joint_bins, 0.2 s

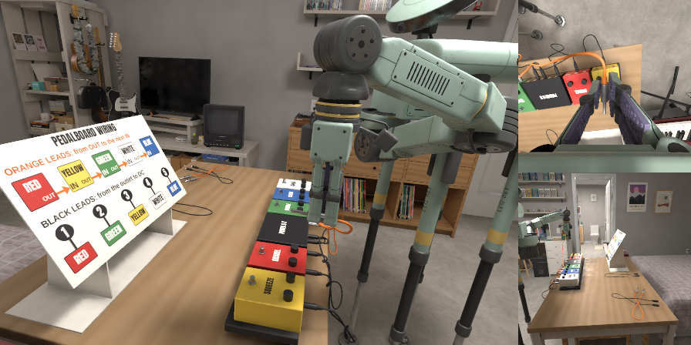R joints -100 108 74 84 -107 -107 37, 528 440 1009, 0 1 -100, 43 90 0, 12. Torso joints 599. Base. Camera 674 851 1216, -9 -94 -33, -100 7 5

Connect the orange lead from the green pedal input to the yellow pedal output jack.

110 120 133 136 133 135 135 0 129 128 128 128
